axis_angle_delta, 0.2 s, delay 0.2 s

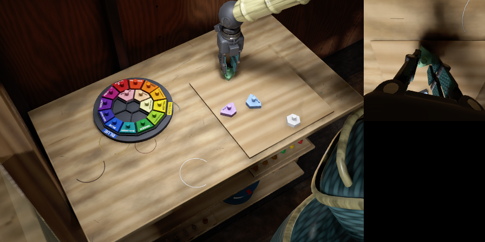R 781 -372 61, -1 0 -100, -42 -91 0, 28. Base. Camera 37 392 1188, 47 -34 -81, -63 -78 -4

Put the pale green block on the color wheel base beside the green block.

position: 0.0 0.1 -1.4; rotation: -0.33 -0.90 0.27 0.1
base: 0.0 0.0 0.0
